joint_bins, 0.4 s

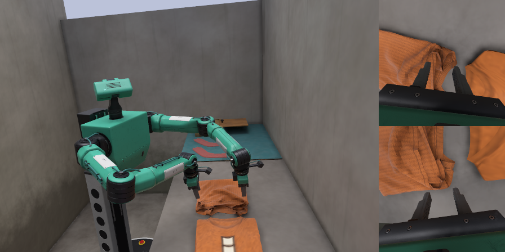R joints 86 30 -95 109 84 -67 60, 527 -17 131, 5 29 -96, 33 -91 -26, 45. L joints 90 4 -102 51 -91 93 -113, 737 67 136, -4 27 -96, 35 -90 -26, 45. Torso joints 637. Base. Camera 1082 -1109 840, -45 85 -28, 89 44 -8

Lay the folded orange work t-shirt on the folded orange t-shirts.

127 123 125 126 122 126 132 135 126 134 129 136 127 121 129 133 128 128 128 128
